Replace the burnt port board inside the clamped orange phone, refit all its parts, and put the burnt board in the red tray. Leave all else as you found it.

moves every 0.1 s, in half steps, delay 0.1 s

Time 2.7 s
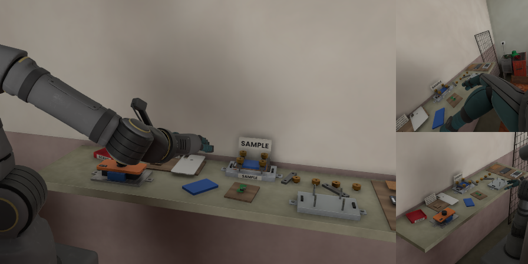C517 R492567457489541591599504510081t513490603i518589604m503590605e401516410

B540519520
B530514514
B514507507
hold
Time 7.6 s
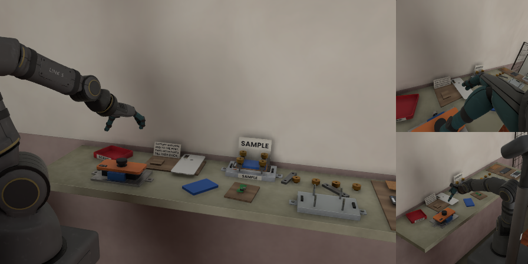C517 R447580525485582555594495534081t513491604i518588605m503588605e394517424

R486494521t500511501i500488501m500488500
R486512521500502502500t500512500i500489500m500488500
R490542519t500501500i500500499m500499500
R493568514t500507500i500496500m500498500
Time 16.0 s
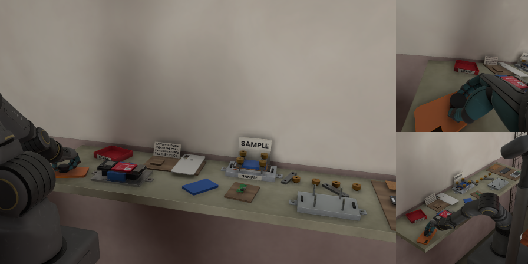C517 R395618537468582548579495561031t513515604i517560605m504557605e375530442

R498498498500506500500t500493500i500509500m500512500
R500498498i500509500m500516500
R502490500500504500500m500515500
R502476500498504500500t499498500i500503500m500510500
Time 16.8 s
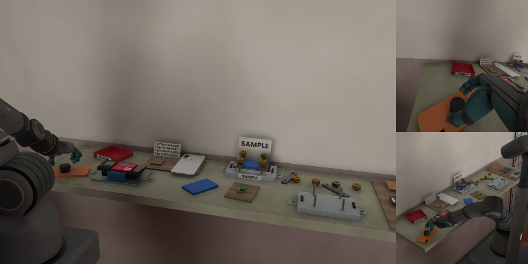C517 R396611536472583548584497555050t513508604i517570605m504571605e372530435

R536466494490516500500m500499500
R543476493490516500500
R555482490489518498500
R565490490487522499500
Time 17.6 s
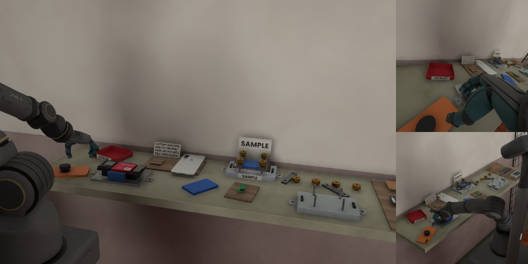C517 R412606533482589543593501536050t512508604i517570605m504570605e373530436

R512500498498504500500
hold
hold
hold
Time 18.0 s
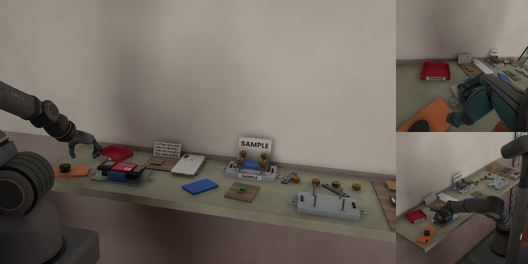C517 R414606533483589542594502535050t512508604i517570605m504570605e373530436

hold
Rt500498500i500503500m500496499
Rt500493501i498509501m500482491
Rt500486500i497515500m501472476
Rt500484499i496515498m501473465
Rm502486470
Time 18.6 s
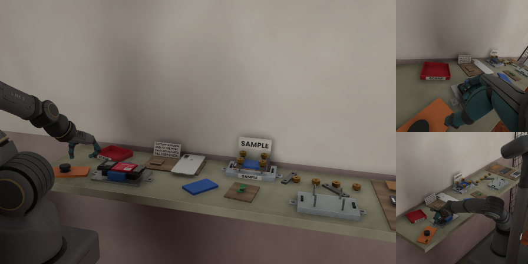C517 R414606533483589542594502535054t512498605i515583606m503546588e373530436

Rm501494482
Rm500498492
hold
R504500501t501507501i500498501
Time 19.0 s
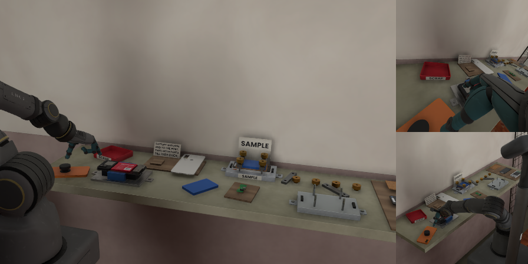C517 R414606533483589542594502535060t512490603i513589604m505537563e373530436

R518500498496506501500t501510498i500492501m500500499
R536500494492514500500t500513493i500489496
R560498491484524501500t500513488i500489492
R575498488480530502500t500511489i500488487
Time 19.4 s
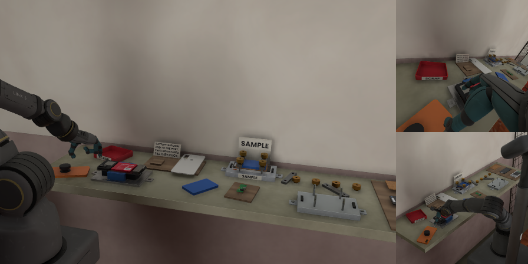C517 R419606532486591539596504527036t513507596i513575599m505537562e373531439

R589500487478534503500t500511492i500490490
R593500484476536501500t501510497i501490495e514510558
R595500484477538499500t500505499i500495499e515514562
R595500484477538497500t500502499i500496499m500500499
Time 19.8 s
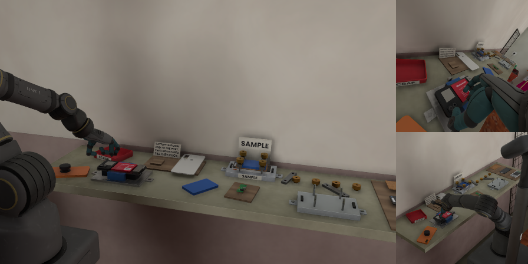C517 R433606529491595530599506508021t514517591i514564592m505537562e375532447

R595502484479540496500t500499500i500498500m501500500
R595502484479540496500t500501500i500496500m500500501
R589506485481538496500t500502500m500500501
R579510487483534495500t500501499i500497499
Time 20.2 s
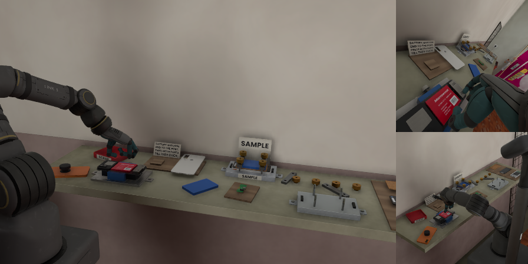C517 R448607526499598519599504485019t513517591i514560592m505536563e378537459

R561516491487526495500t501505499i501494498m500500498
R542520493491520496500t500499500i500499500m500500499
R522516497495512497500t500500501i500502501
Rm500500501
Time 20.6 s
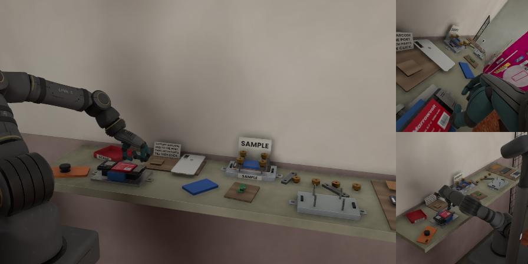C517 R457610525504599512596500471017t514519591i514559591m505537562e380542467

hold
hold
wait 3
R503516505
R504530511
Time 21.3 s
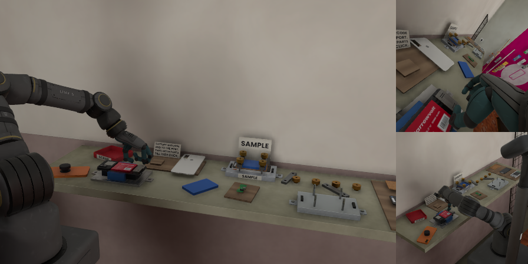C517 R457611525504599512596500471017t514519591i514560592m505537562e380542468

R504536511
R503528505498500502500
R502518502
R502512500
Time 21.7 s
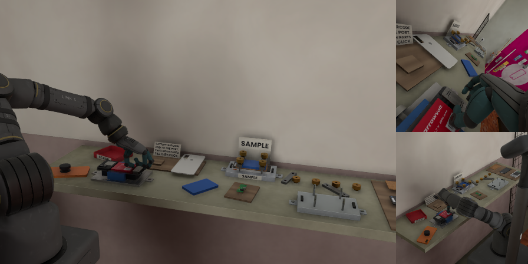C517 R457615526503599512596500471017t514519591i514560592m505537562e381545470

hold
hold
R502504500
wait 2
Rt501505500i501495500
hold
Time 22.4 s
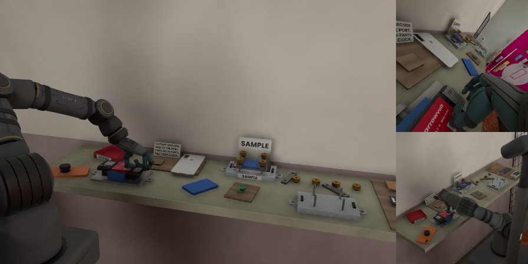C517 R457616526503599512596501471016t514519590i514559592m505537562e381545470

Ri500495500
Rt500501501i500495500
Rt500497500i500495500
Ri501495500
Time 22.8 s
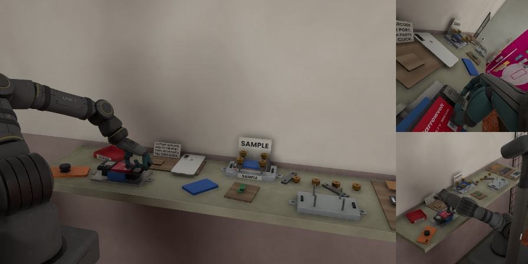C517 R457616526503599512596501471010t514521590i515552592m505537562e381545470

Rt500499500i500499499
Rt500503500i500498499m500500499
Rt500505499i500498498m500500497
hold
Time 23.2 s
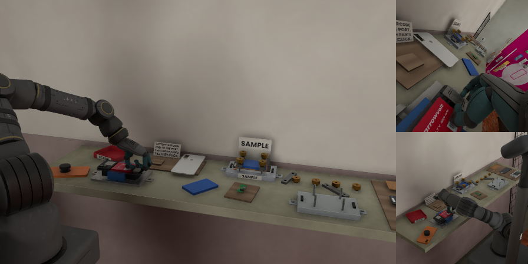C517 R457616526503599512596501471009t514522590i515551591m505537561e381545470

Rt500503499m500500497
Ri501496499m500500497
hold
hold
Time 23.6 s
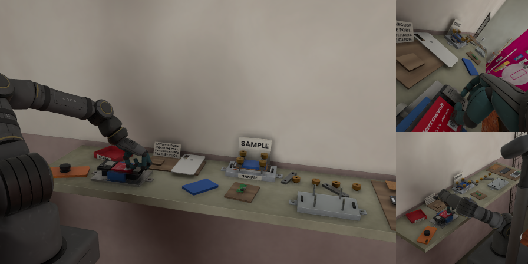C517 R457616526503599512596500471008t514523590i515552591m505537558e381545470

R504502501
R506500501
R506498501m500500499
hold
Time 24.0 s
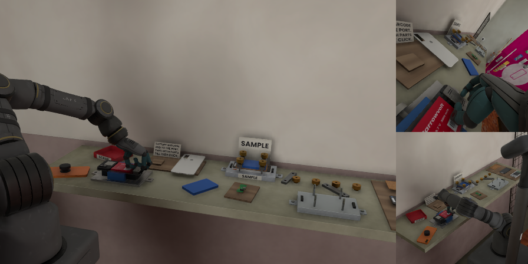C517 R457616526503599512596501471008t514523591i515551591m505537557e381545470

R506496499m500501499
R506494499
R506492499
R506490499
R504488499
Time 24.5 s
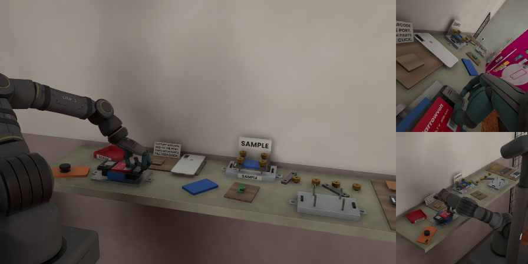C517 R457616526503599511596500471009t514523591i515551592m505537556e381545470

R504488499
R502488502
R502484500
R507476494
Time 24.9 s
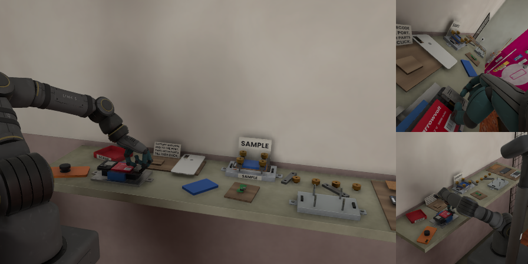C517 R457614526503599512596501471008t514524591i515552592m505538556e381544470

R516468486
R530468475
R540474465
R551484452
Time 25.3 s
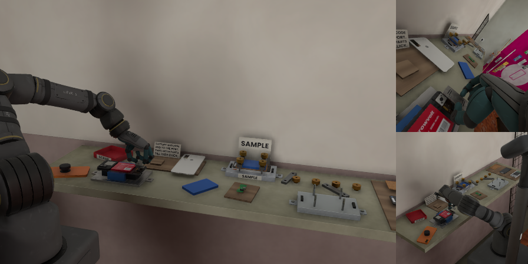C517 R460609524503599512596501471008t514524591i515552592m505538556e382541468

R556494447500498500500
R554502448
R548510455
R541520463
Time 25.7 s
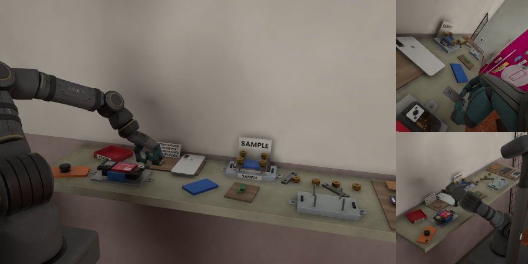C517 R470608515503599512596501472008t514524591i515552592m505538556e385537467

R534530468
R528544476
R521552481e515506515
R512558487
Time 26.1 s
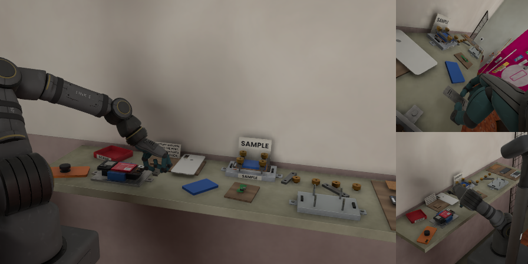C517 R474613510503599512596501472008t514524591i515552592m505538556e388538469

R507558492
R503548497
R502532500
R502516500
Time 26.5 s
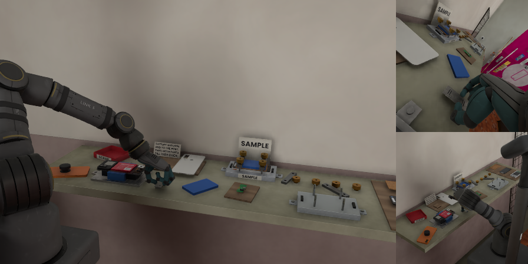C517 R475622509503599511596500472008t514524591i515552592m505538556e389540472

hold
hold
hold
R500500500t501502499i500498499m500500499
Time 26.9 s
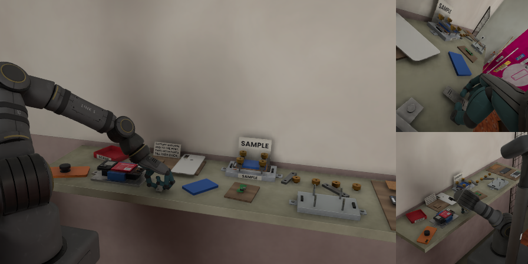C517 R475624509503599512596500472008t514524591i515552592m505538556e389541472

Rt500501500i500499500m500500499
Rt500499500i500501500m500500501
Rt499498500m500500501
Rt500497500i500502500
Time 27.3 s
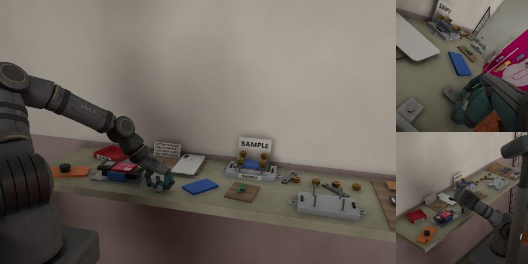C517 R475624509503599512596500472009t515523591i515552592m505537556e389541472

Rt500497500i500503500
Rt500496500i500505500
Rt500499500i500505500
hold
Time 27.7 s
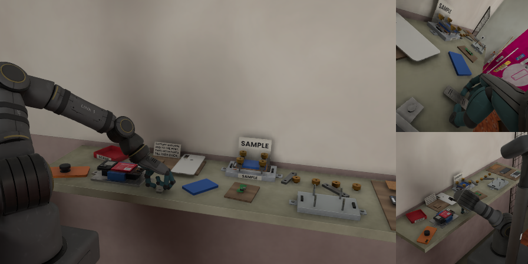C517 R475624509503599512596500472015t514519591i515556592m505538556e389541472

Ri499502500
Ri499502500m500500501
Ri499501500m500499504e487514507
R502500500e474534514
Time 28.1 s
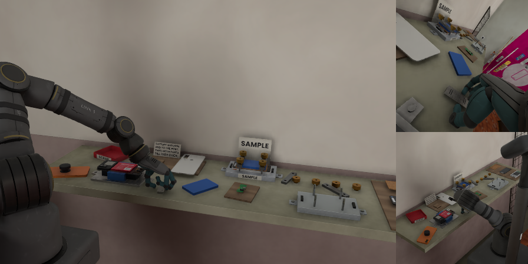C517 R475624509503599512596500472016t514520591i514559592m505537558e389541472

Ri500499500m500499504e463552518
Re459562519
R502500500m500500502e461568518
Re463574518
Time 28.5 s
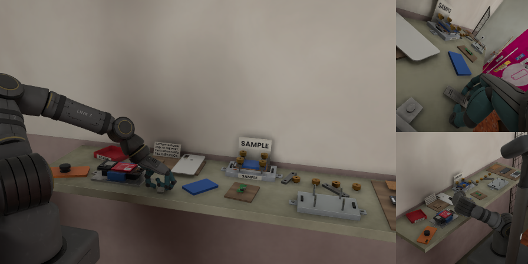C517 R475624509503599512596500472015t514520591i514559592m505536562e383550475

Re465582518
R502500500e469592517
Re472598514
R502494500500494500500e481574508
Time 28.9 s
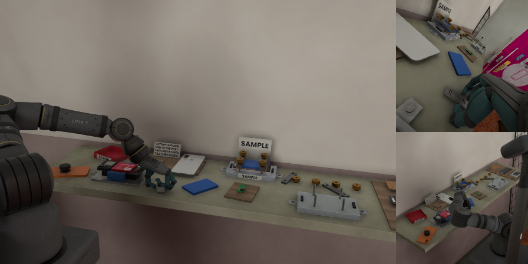C517 R475624509503599512596500472015t514520591i514558592m505536562e377565478

R502476502498482500500e491514498
R501458504498464498500e497452484
R497444507496444499500e502412473
R494440511496434499500e507396464
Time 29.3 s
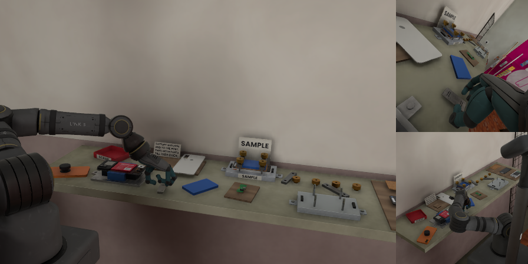C517 R475618510502599511599499489015t514520591i514558592m505536562e376562476

R490442519496430499500e514398460
R487452525496432499500
R482462532498434498500
R478472539498432498500
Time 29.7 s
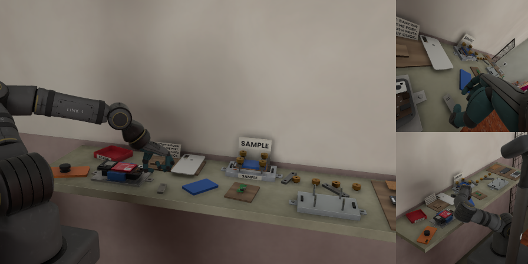C517 R472609514499600508595499532015t514520591i514558592m505536562e379546470

R471482547498428500500
R466490554498422500500e564422462
R463496559498418502500
R462500561498414502500
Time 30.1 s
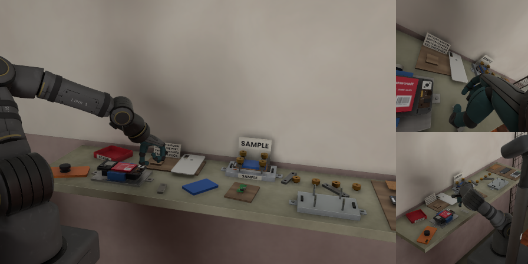C517 R467608521496600506576500565015t514520591i514558592m505536562e388533464

R462502563501412504500
R465506556503418503500
R473512545503430503500
R482516530502448502500
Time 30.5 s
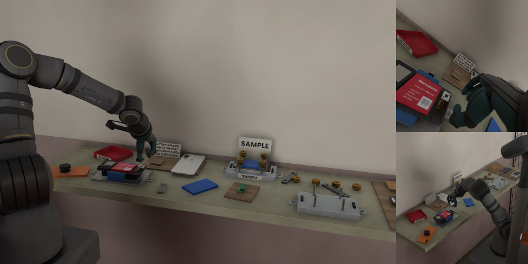C517 R461609531492600503538500592015t514520591i514558592m505536562e401528463

R491514516502470502500
hold
R500502500
hold
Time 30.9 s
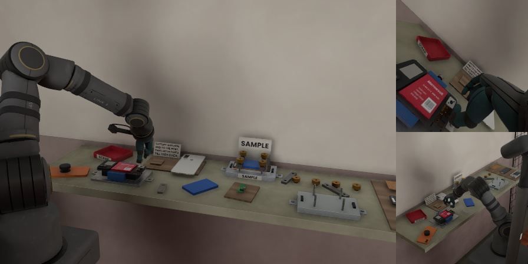C517 R460610533491600503526500597015t514520591i514558592m505536562e404528465

hold
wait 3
R494514501
R489526504498500500500
R488532502
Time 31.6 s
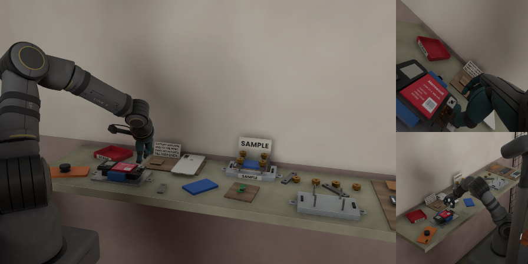C517 R459612533491600503526500597015t514520591i514558592m505536562e404529465

R494526501
R498520500
R500514500
hold
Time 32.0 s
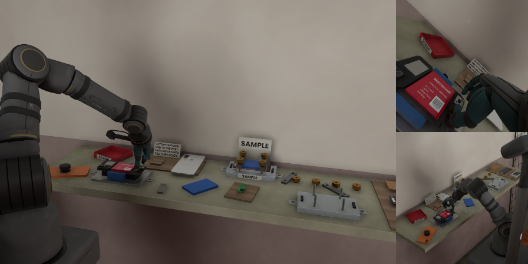C517 R458616533491600502526501597015t514520591i514558592m505536562e404530467

hold
R502500500
hold
hold
